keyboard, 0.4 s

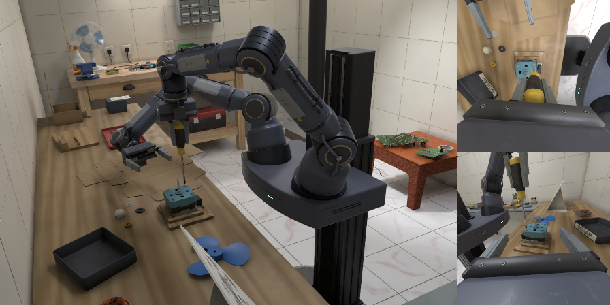R -278 509 1179, 65 7 -76, -76 0 -65, 110. L -169 405 1101, 0 100 0, 94 0 34, 29. Base. Camera 640, -2 38 92, 100 5 0

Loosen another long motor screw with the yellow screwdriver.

L> d1 e52 x29
